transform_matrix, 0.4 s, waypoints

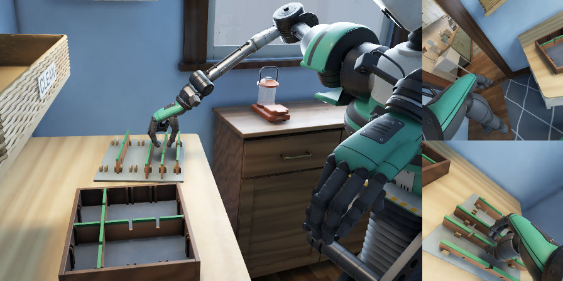R 345 -594 72, 4 -1 -100, 89 -45 4, 18, tips 15 30 124, 23 64 125, 6 63 125, -10 40 66, -22 39 60. L 422 189 292, 0 -1 -100, -100 0 0, 96, tips 15 12 123, 21 -106 124, 4 -106 125, -13 -107 122, -28 -104 102. Camera 800 483 569, -46 -80 -38, -87 49 4
right matrix: 0.449 0.892 0.043 0.345 0.893 -0.449 -0.014 -0.594 0.007 0.044 -0.999 0.072; gripper: 0.018; thumb: 0.015 0.030 0.124; index: 0.023 0.064 0.125; middle: 0.006 0.063 0.125; ring: -0.010 0.040 0.066; little: -0.022 0.039 0.060
left matrix: 0.000 -1.000 -0.004 0.422 -1.000 0.000 -0.009 0.189 0.009 0.004 -1.000 0.292; gripper: 0.096; thumb: 0.015 0.012 0.123; index: 0.021 -0.106 0.124; middle: 0.004 -0.106 0.125; ring: -0.013 -0.107 0.122; little: -0.028 -0.104 0.102

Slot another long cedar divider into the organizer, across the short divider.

right matrix: 0.450 0.892 0.043 0.345 0.893 -0.450 -0.014 -0.595 0.007 0.045 -0.999 0.046; gripper: 0.014; thumb: 0.015 0.033 0.124; index: 0.024 0.061 0.125; middle: 0.006 0.060 0.125; little: -0.021 0.039 0.060
